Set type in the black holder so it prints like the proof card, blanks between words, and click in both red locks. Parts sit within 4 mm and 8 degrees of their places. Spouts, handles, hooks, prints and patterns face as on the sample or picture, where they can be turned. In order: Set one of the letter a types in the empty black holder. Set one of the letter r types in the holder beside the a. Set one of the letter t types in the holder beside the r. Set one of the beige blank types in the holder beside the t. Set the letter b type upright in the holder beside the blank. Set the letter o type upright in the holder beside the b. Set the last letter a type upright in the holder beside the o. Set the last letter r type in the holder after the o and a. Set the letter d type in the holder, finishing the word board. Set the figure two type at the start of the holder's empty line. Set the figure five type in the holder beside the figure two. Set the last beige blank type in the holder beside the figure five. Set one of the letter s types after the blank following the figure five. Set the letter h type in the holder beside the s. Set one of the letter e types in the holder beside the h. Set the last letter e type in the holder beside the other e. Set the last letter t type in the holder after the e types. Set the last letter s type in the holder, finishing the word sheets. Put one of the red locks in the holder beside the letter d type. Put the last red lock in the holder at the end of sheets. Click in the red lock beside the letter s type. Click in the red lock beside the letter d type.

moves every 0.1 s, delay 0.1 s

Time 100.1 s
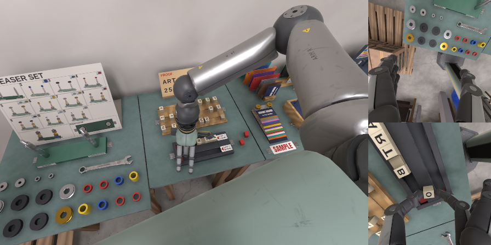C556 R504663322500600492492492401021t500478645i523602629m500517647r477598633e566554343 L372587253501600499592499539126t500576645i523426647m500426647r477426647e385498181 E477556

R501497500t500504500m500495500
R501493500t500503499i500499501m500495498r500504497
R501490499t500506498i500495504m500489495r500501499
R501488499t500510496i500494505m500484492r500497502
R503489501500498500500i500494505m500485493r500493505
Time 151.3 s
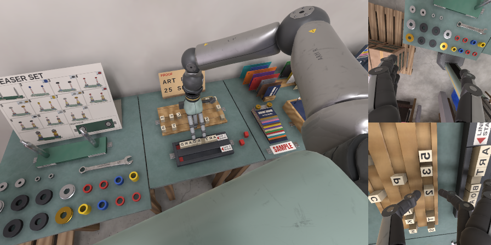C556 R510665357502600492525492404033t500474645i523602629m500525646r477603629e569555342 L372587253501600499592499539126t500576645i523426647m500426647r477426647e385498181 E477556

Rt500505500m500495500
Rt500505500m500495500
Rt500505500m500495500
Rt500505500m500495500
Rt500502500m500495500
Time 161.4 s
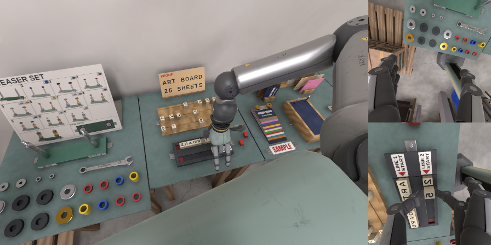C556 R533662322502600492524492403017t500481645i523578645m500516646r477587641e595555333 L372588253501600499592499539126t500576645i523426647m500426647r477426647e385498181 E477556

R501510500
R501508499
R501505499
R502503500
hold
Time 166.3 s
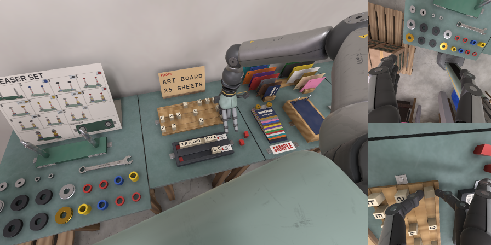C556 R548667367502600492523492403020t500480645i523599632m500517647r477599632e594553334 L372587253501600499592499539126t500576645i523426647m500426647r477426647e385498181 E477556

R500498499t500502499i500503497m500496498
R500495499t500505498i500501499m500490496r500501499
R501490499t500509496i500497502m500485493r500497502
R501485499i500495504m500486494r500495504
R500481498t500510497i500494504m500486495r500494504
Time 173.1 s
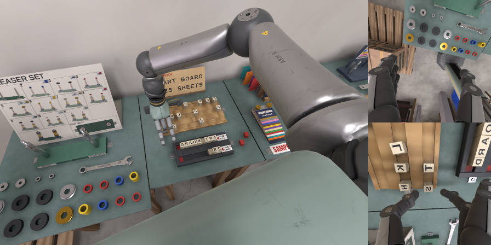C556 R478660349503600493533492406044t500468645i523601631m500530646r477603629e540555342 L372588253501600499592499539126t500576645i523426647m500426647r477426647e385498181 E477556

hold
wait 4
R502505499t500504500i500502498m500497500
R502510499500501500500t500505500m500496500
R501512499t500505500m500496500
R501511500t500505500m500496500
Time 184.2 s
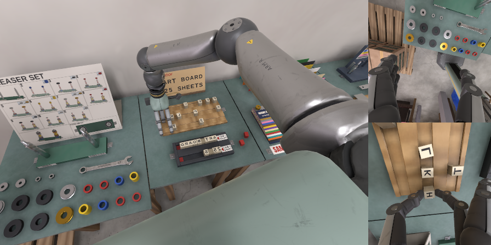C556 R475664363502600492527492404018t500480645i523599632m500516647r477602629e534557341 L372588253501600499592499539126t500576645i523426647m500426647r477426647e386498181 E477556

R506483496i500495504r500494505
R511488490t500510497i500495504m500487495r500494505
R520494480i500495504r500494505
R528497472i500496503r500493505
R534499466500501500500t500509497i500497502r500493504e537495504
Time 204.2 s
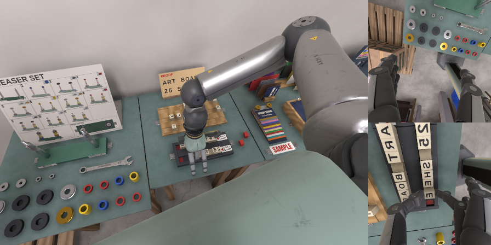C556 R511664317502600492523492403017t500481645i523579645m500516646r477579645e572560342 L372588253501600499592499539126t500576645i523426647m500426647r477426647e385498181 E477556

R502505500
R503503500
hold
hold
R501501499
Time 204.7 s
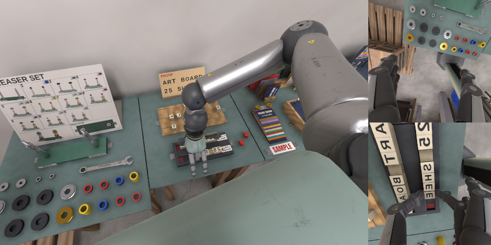C556 R512666317502600492523492403017t500482645i523579645m500516646r477579645e572560342 L372588253501600499592499539126t500576645i523426647m500426647r477426647e385498181 E477556

hold
Rt500507497i500499500m500490496r500499500
Rt500502499m500496499
R502500499t500499500i500501500m500501500r500501500
Ri500501500r500501500
Rt500499500
Rt500498500m500500499
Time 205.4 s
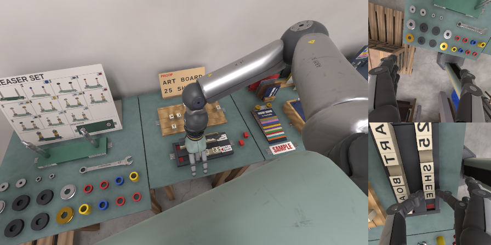C556 R512666317502600492523492403020t500481645i523579645m500518647r477579645e573561341 L372588253501600499592499539126t500576645i523426647m500426647r477426647e385498181 E477556

Rt500496500m500502499
R501497500t500492500i500508496m500507500r500508496
R501494500t500487500i500514492m500511500r500514492
R501490499i500514492r500517489
R500487500t500493500i500513491r500513491
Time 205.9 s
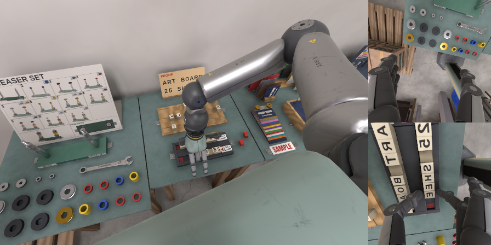C556 R512665317502600492523492403035t500472645i523588640m500525646r477588640e573559341 L372588253501600499592499539126t500576645i523426647m500426647r477426647e385498181 E477556

R498488505t500498500i500511492r500511492
R494491511i500509493r500507494
R486495523r500505496
R479498533e481494504
R476500540i500501499r500503497
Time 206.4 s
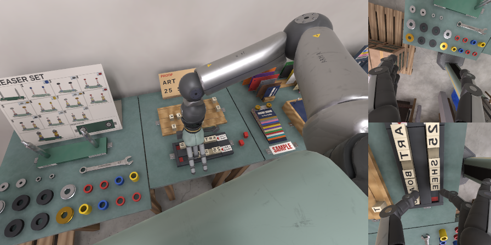C556 R507660324502600492523492403043t500468645i523602630m500529646r477600631e569556343 L372588253501600499592499539126t500576645i523426647m500426647r477426647e385499181 E477556

R474500543r500502498
R474499542
R476500539r500502498
R481500532i500502498
R485500524
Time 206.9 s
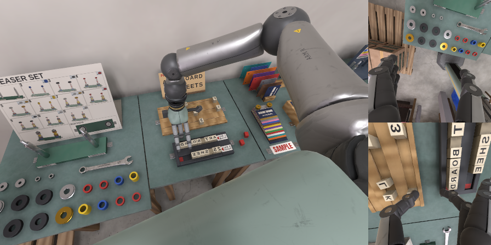C556 R493660347502600491524491403043t500468645i523601631m500529646r477601631e556555343 L372587253501600499592499539126t500576645i523426647m500426647r477426647e386498181 E477556

R492500514
R497500507
hold
hold
hold
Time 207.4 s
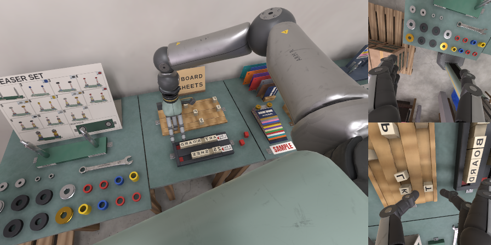C556 R490660352502600492524492403043t500468645i523601631m500529646r477601631e553555343 L372587253501600499592499539126t500576645i523426647m500426647r477426647e386498181 E477556

hold
hold
R501505499t500503500i500502498m500497500r500502498
R501510499t500505500m500496500
R502513499
R502511500t500505500i500502498m500496500e495504500
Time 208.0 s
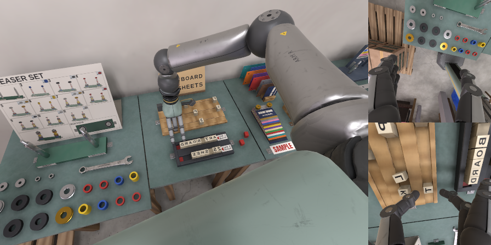C556 R489663352502600492524492403038t500471645i523601631m500527646r477600631e552557343 L372587253501600499592499539126t500576645i523426647m500426647r477426647e386498181 E477556

R502508500t500504500m500496500
R501504500t500504500m500496500
Rt500504500m500496500
Rt500504500m500496500
Rt500504500m500496500
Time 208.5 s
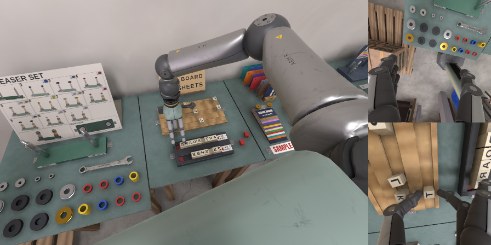C556 R490666352502600492524492403027t500476645i523600631m500522646r477600631e551558343 L372587253501600499592499539126t500576645i523426647m500426647r477426647e386498181 E477556

Rt500504500m500496500
Rt500504500m500496500
R501499499t500504500m500496500
R501495499t500499500m500500501
R501490500t500503499i500502498m500495498r500502498
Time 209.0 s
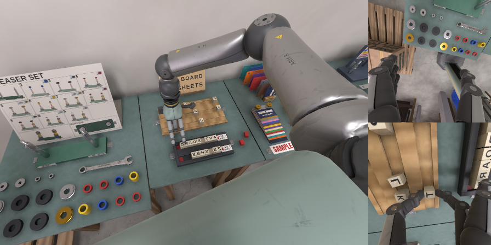C556 R490666352502600492524492403019t500481645i523600631m500518647r477600631e551557343 L372587253501600499592499539126t500576645i523426647m500426647r477426647e386498181 E477556

R501485500t500506498i500499501m500489496r500499501
R501482499t500509497i500495504m500486494r500495504
R504483494i500493505r500493505
R507487487t500510497i500493506r500493506
R512493475i500493505m500488496r500493505
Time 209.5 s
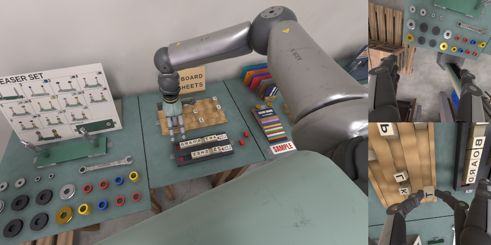C556 R491658351502600492524492403017t500481645i523594636m500516646r477594636e555553343 L372587253501600499592499539126t500576645i523426647m500426647r477426647e386498181 E477556

R517498464i500493504r500493504
R520500456i500494504r500494504
R522500453i500495503m500487495r500495503e518501499
R522500454500500500500i500494503r500494503
R520500457i500496502r500496502
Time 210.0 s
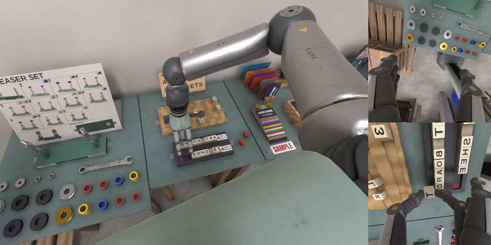C556 R500657330502600492524492403017t500482645i523586642m500516646r477586642e565554343 L372587253501600499592499539126t500576645i523426647m500426647r477426647e385498181 E477556

R516501465
R513501474i500497501r500497501
R508501484
R504500491
R502500497i500497501r500497501
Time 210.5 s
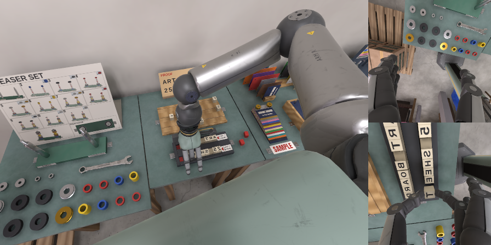C556 R506658316502600492523492403017t500482645i523580644m500516646r477580644e568556343 L372587253501600499592499539126t500576645i523426647m500426647r477426647e385498181 E477556

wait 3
R501499499
hold
hold
R501504500
R501509501
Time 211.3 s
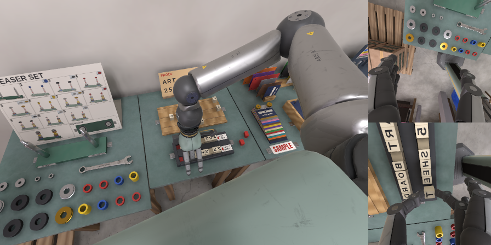C556 R507658315502600492523492403017t500482645i523578645m500516646r477578645e568556343 L372587253501600499592499539126t500576645i523426647m500426647r477426647e386498181 E477556

R501511501
R500510500
R501510499
R501508500
R502506500
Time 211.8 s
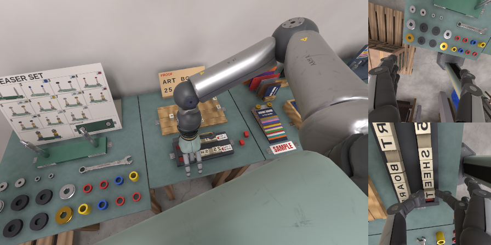C556 R506664316502600492523492403017t500482645i523578645m500516646r477578645e567560342 L372587253501600499592499539126t500576645i523426647m500426647r477426647e386498181 E477556

R503504500
R503501500
hold
hold
hold
R502500499t500505498m500493498
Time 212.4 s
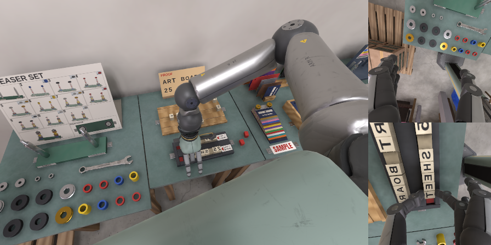C556 R507665316502600492523492403017t500482645i523578645m500516646r477578645e568561342 L372587253501600499592499539126t500576645i523426647m500426647r477426647e386498181 E477556

Rt500499500m500499500
Rm500501500
Rt500499500
Rt500499500m500501500
Rt500499500
R502497500t500494500i500502499m500505500r500502499e498496500
R502493500t500489500i500512494m500509500r500512494e500494500
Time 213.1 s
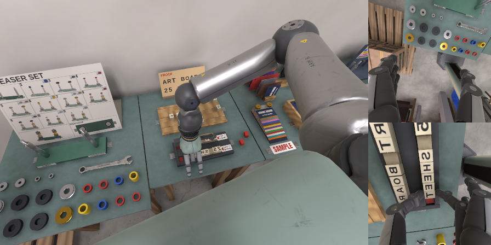C556 R507665316502600492523492403021t500480645i523578645m500519646r477578645e568560342 L372587253501600499592499539126t500576645i523426647m500426647r477426647e385498181 E477556

R501489500t500488500i500517491m500511500r500517491e500493500
R501488500t500492500e501493500
R503488504i500513491r500513491e506491500
R507491511i500509492r500509492
R515495523i500508494r500508494
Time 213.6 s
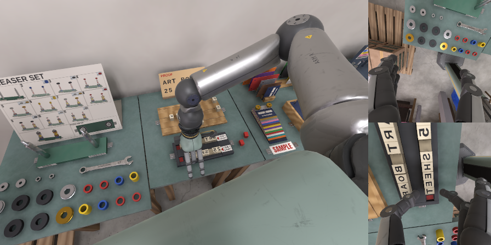C556 R508660317502600492523492403043t500469645i523596635m500530646r477596635e571556342 L372588253501600499592499539126t500576645i523426647m500426647r477426647e385498181 E477556

R521498534
R525500540
R527500544i500501499r500501499
R527500545
R527500545
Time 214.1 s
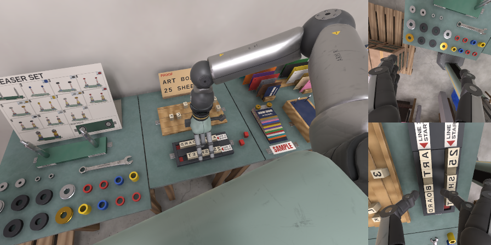C556 R519659338502600492524492403044t500468645i523602629m500530646r477602629e584554338 L372587253501600499592499539126t500576645i523426647m500426647r477426647e385498181 E477556

R526499543e512495496
R526499544e507495497
R526500544e504496499
R527500544e500497500
R525499543
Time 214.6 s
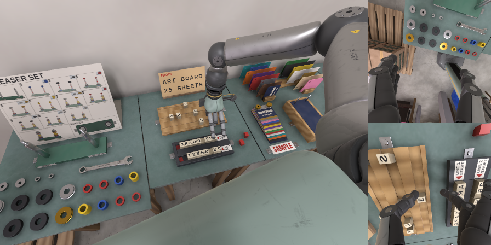C556 R533660362502600492524492403044t500468645i523602629m500530646r477602629e589551337 L372587253501600499592499539126t500576645i523426647m500426647r477426647e385498181 E477556

R523500540
R520500533
R515500524
R509499514
R504499506
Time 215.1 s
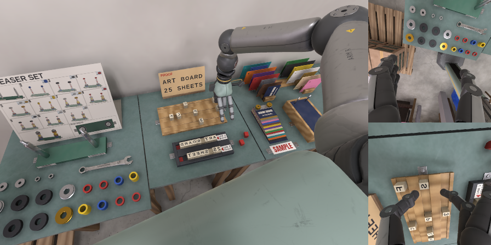C556 R544660380502600492524492403044t500468645i523602629m500530646r477602629e586552337 L372587253501600499592499539126t500576645i523426647m500426647r477426647e385498180 E477556

R502499502
hold
hold
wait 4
R500499498
hold
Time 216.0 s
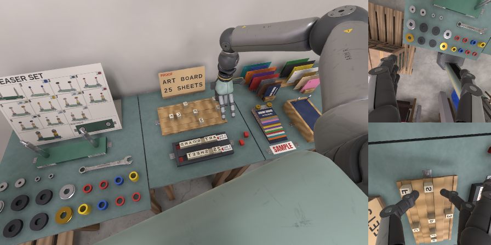C556 R544660381502600493524492403044t500468645i523602629m500530646r477602629e586552338 L372587253501600499592499539126t500576645i523426647m500426647r477426647e385498181 E477556

hold
R500499499
hold
R500500499t500502500m500499500
R501505499t500505500m500495500
R501510499500499500500
R501512499t500505500
R501512499t500505500m500496500
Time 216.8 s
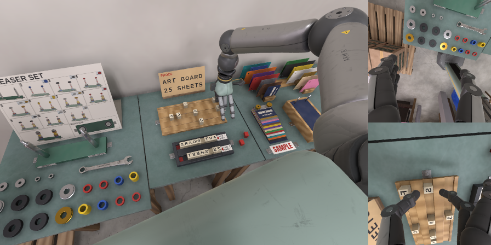C556 R544663381502600492524492403036t500472645i523602629m500526646r477602629e585554338 L372587253501600499592499539126t500576645i523426647m500426647r477426647e385498181 E477556

R501508500t500505500m500496500
R500504499t500505500m500496500
R500501499t500505500m500496500
Rt500505500m500496500
Rt500505500m500496500
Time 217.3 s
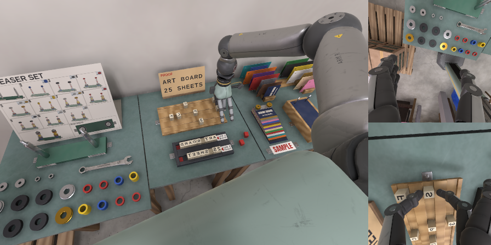C556 R544666381502600492524492403025t500478645i523602629m500521646r477602629e584555338 L372587253501600499592499539126t500576645i523426647m500426647r477426647e385498181 E477556

Rt500505500m500496500
Rt500505500m500496500
Rt500502499m500497499
R501495499t500505498i500497503m500492497r500497503
R501490499t500508497i500494505m500486495r500494505
